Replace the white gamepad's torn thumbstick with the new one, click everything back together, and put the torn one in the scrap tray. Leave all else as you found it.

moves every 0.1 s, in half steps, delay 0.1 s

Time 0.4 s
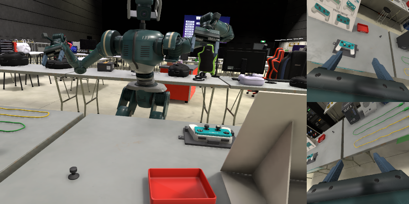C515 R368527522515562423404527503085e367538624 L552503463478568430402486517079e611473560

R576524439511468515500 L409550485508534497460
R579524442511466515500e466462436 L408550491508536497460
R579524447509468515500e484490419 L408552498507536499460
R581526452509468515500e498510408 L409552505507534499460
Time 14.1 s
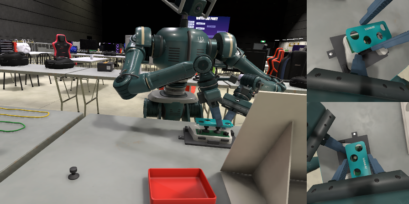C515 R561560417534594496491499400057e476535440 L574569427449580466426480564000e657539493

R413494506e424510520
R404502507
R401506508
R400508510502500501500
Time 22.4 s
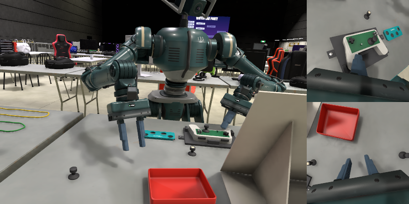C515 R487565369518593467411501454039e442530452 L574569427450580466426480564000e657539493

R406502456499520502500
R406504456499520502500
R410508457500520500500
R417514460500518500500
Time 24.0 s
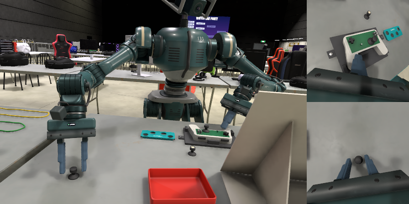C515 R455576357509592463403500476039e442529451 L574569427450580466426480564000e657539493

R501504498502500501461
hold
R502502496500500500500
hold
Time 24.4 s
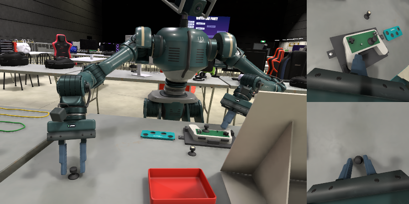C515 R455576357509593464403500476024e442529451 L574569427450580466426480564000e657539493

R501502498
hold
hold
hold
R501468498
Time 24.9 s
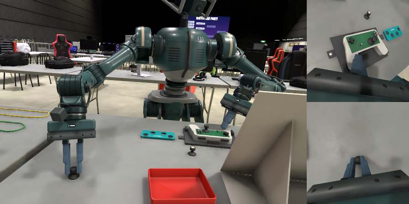C515 R455576357509593463403500476016e442529451 L574569427450580466426480564000e657539493

R506434502500498500500
R525420513500492500500
R548428525502486501500
R573454538502478501500
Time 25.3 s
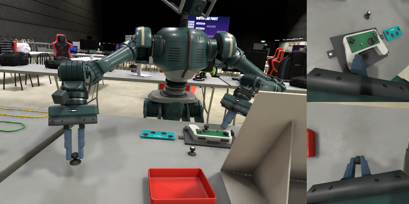C515 R459562359511592463404500472016e439525451 L574569427450580466426480564000e657539493

R588482548502472501500
R597500554500470500500
R599502553501470498500
R597504552503470499500
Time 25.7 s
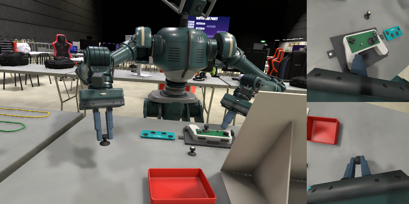C515 R478557369517592466412499453016e438527453 L574569427450580466426480564000e657539493

R597502552503468499500
R597502554502468501500e525520493
R597502552500470500500
R597502552501470498500
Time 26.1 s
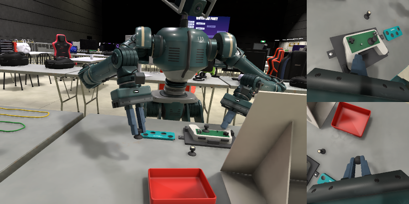C515 R500557381524593471425499434016e443531452 L574569427450580466426480564000e657539493

R597500552501468498500
R595500553500468500500
R595500553502468501500
R596500551502470501500
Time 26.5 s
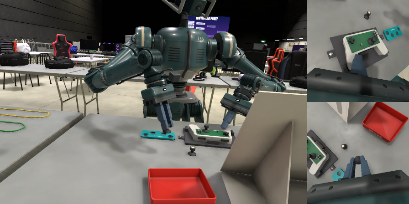C515 R521557393531593478443500418016e451533448 L574569427450580466426480564000e657539493

R595502553500470500500
R595502553500470500500
R595500553501470498500
R595500553501470498500e567510485
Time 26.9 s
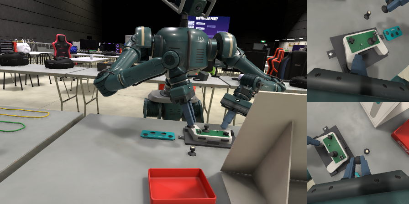C515 R543557405535593486463500407016e464535443 L574569427450580466426480564000e657539493

R593500552500470500500e571508487
R586506547500472500500
R572514539502478501500
R546530524503486499500
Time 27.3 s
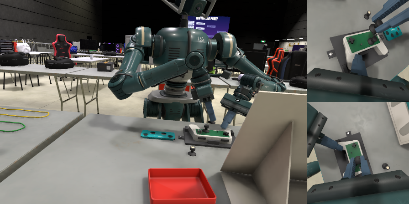C515 R562557416537593494484500401016e478536440 L574569427450580466426480564000e657539493

R520540509501494498500
R504530502
hold
hold
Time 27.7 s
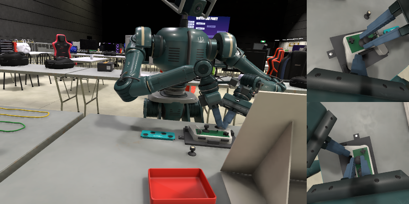C515 R567563418538593496488500401016e479538442 L574569427450580466426480564000e657539493

hold
R499512497
R499520497
R499524497
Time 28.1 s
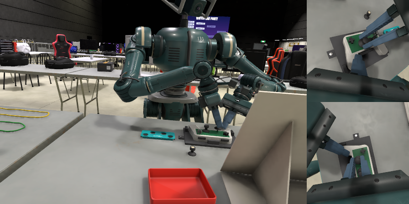C515 R566565418538593496488500401016e479539442 L574569427450580466426480564000e657539493

R501522498
R499524497
R499528497
R499526497
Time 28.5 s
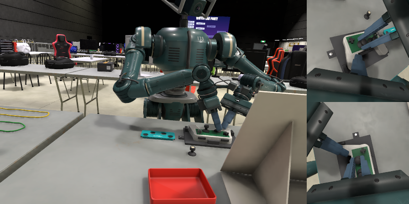C515 R566568418538592495488500401016e478540443 L574569427450580466426480564000e657539493

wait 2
R499510497
R499502497
R501500498
hold
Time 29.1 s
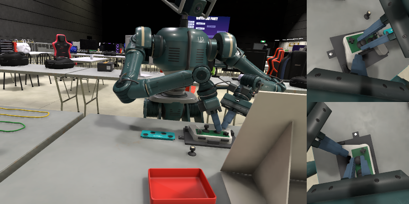C515 R566568418538592496488500401016e478540443 L574569427450580466426480564000e657539493

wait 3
R499498497
hold
hold
R500498496500500500516
hold
R501500498
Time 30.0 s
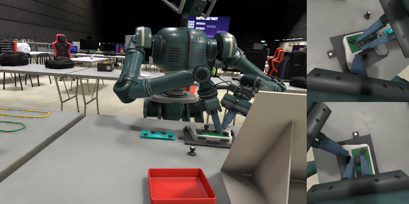C515 R566567418538592496488500401023e478539443 L574569427450580466426480564000e657539493

hold
R500486500
R496454498
R477446499500500500540
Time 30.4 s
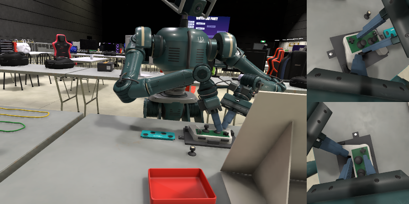C515 R566564418538593496488500401032e478537441 L574569427450580466426480564000e657539493

R438464502501498503540e456494501
R410486503501498503540
R396500504501498503534
R392506504501498503500
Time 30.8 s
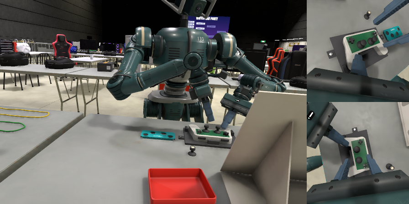C515 R552557419537593496489500401058e464537444 L574569427450580466426480564000e657539493

R392510504501498503500
R392512504501498503500
R392512504501496503500
R401524504
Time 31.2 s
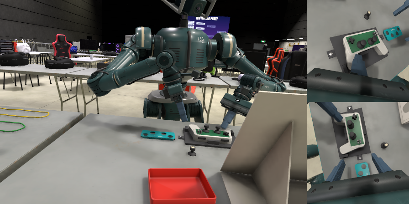C515 R528559421535593496490500400078e443535454 L574569427450580466426480564000e657539493

R419546502
R445562503
R474564500
R492550499
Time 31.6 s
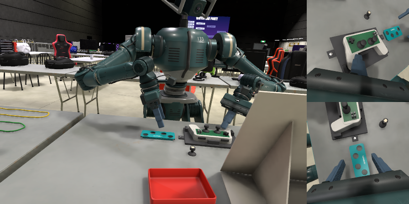C515 R512569422535594497492500400078e432534465 L574569427450580466426480564000e657539493

R499526497
hold
hold
hold
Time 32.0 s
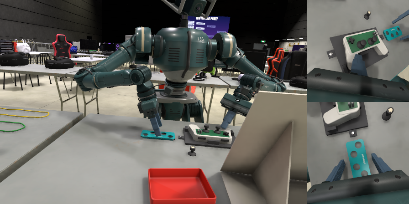C515 R512573422535594497492500400078e432535466 L574569427450580466426480564000e657539493

R501510498
R501518498
R501520498502500501500
R501516498
R501510498
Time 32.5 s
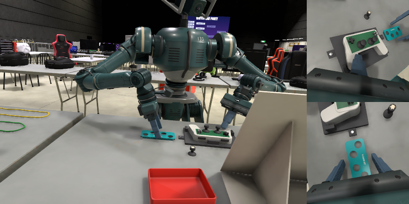C515 R512577422535594497492500400078e432536466 L574569427450580466426480564000e657539493

hold
hold
R501502498500500500460
R501502498500500500460
R501502498500500500460
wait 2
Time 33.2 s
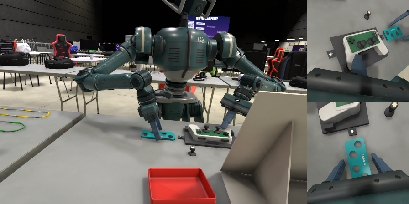C515 R512577422535594497492500400078e432536466 L574569427450580466426480564000e657539493

hold
R499502497500500500460
R499502497500500500460
R501502498500500500490
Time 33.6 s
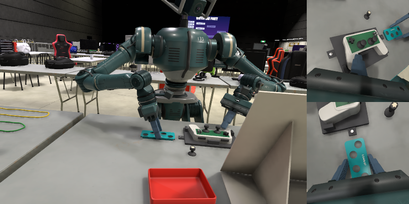C515 R512577422535594497492500400057e432536466 L574569427450580466426480564000e657539493

R501502498502500501490
R501502498502500501490
R501502498500500500500
hold
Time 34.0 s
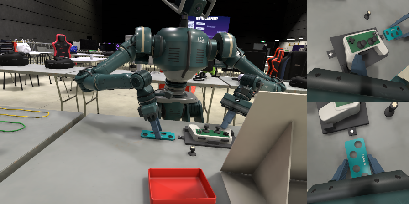C515 R512577422535594497492500400057e432536466 L574569427450580466426480564000e657539493

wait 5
R499504497
hold
hold
R501470498
R505434498
R526420496
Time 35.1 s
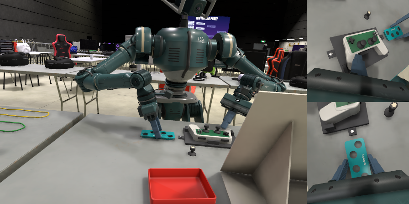C515 R512572422535594497491500400057e432534464 L574569427450580466426480564000e657539493

R553428492
R581452489502502501500e578512440
R601480488
R608496487500502500500
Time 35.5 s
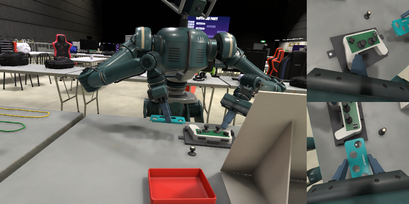C515 R525559421534594497491501400057e447536452 L574569427450580466426480564000e657539493

R608500485498504499500
R608500485
R604502485
R588508487500502500500
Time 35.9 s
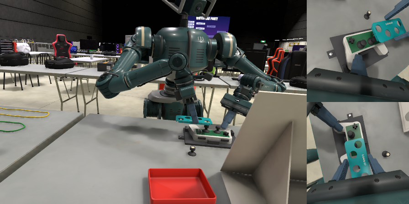C515 R549559418534594496489500401057e468536442 L574569427450580466426480564000e657539493

R567514491
R537510494
hold
hold
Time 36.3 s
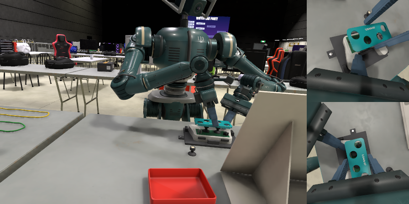C515 R561561416534594496488500401057e476536441 L574569427450580466426480564000e657539493

hold
hold
hold
R501518498
R503534499
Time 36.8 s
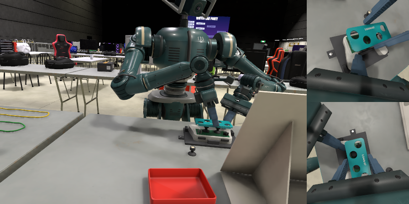C515 R561561416534594496488500401057e476536441 L574569427450580466426480564000e657539493

R503538499
R501532498
R499528497
R499524497e501514509
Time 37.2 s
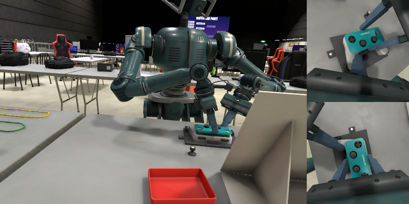C515 R561568417534594496488500401057e475539443 L574569427450580466426480564000e657539493

R501522498
R501530498
R501532498
hold
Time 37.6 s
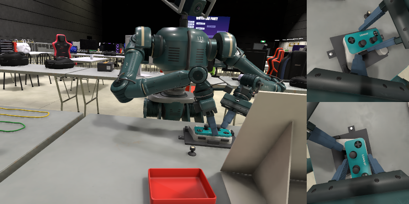C515 R561569417535594495488500401057e475540444 L574569427450580466426480564000e657539493

hold
R499514497
R501502498
R501498498
hold
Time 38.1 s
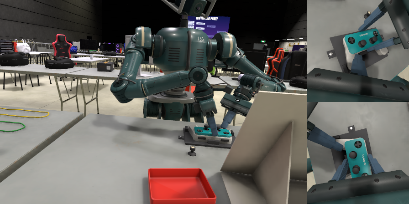C515 R561569417534594496488500401057e475540443 L574569427450580466426480564000e657539493

hold
R501498498502500501515
hold
hold
hold
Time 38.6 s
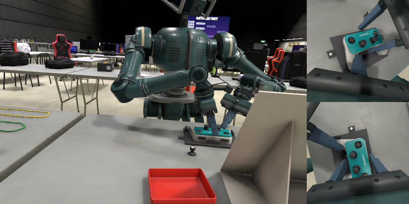C515 R561569417534594496488500401072e476539443 L574569427450580466426480564000e657539493

hold
hold
R499488497 L500508500
R499462497 L500478500
R493450491500506500467 L504446500
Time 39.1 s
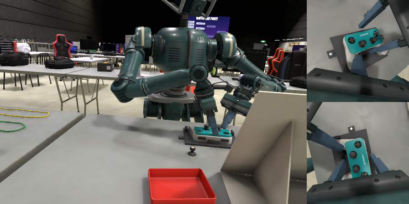C515 R561565416534594496488501401072e476538442 L574568427450581468426479564000e657538492

R480458476498516499500 L513424499
R466478462499526497500 L532422496500500500540
R459496454501530498500 L554422495
R456506451501532498500 L561430495
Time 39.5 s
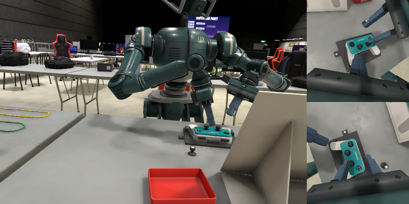C515 R555559409534594490471500404040e472535441 L581551426450581468425479563008e662530491

R456510449498534499500 L550444495
R455512448498534499500 L533464494
R455512448499534497500e478508510 L516486498
R458518452499532497500e482510512
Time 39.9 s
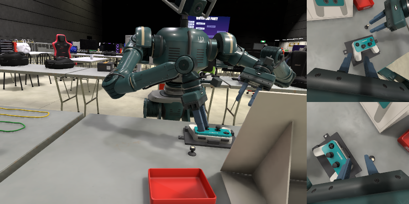C515 R545561398531593481448500415039e466536443 L589542425450581468425479563040e665524493

R460532457498528499500e484512513
R470544468500520500500
R487550484500510500500
R496542494
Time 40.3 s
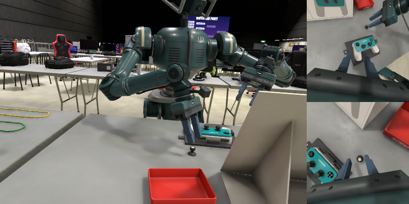C515 R538570391528593476435500424039e464539446 L589542425450581468425479563040e665524493

hold
R499504502
hold
hold
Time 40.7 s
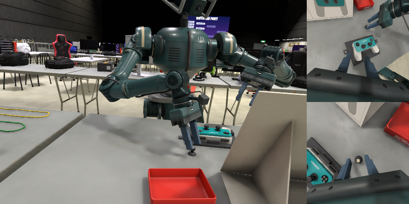C515 R538572391528593476435500424039e463540446 L588542425450581468425479563040e665524493

hold
hold
hold
R500498500
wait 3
R500510500
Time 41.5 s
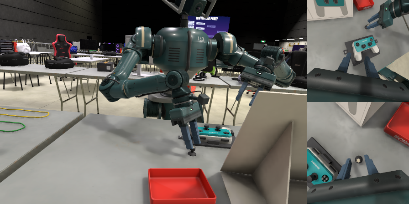C515 R538572391528593476435500424039e463540446 L588542425450581468425479563040e665524493

R499520502
R499522502
R500516500
hold
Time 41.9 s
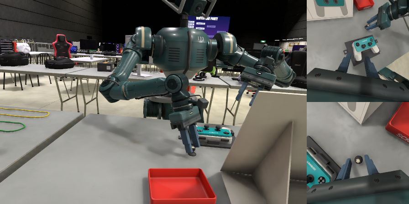C515 R538576391528593476435500424039e463541447 L588542425450581468425479563040e665524493

R500502500
R500500500501502498461
R500502500
R500502500500500500500
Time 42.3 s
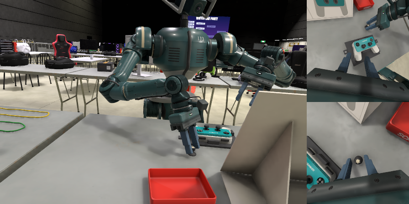C515 R538576391529593476435501424027e463541448 L588542425450581468425479563040e665524493

hold
hold
hold
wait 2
R500470500
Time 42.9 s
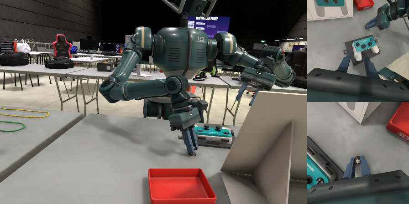C515 R538576391529593476435500424016e463541448 L589542425450581468425479563040e665524493

R497442497
R490438476500506500500
R481450453498512499500
R471472429498518499500
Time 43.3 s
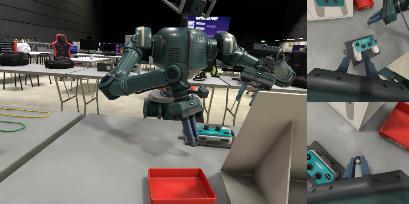C515 R536564386528592474432500427016e464536444 L589542425450581468425479563040e665524493

R463492413498524499500
R462500406497526497500
R462502406497526497500
R462502406496524498500
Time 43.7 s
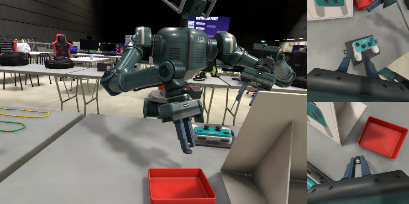C515 R527563366524592469419501441016e467530440 L588542425450581468425479563040e665524493

R463502408496524498500
R468502426496520498500
R479500448496514500500
R489500474
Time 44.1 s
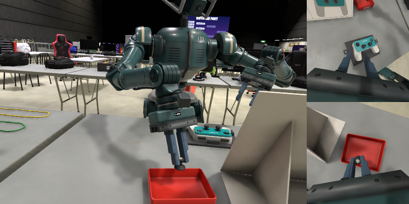C515 R520564350520591464412501453016e474524435 L588543425450581468425479563040e665524493

R497500492
hold
hold
R499520502500502500500
R499540502
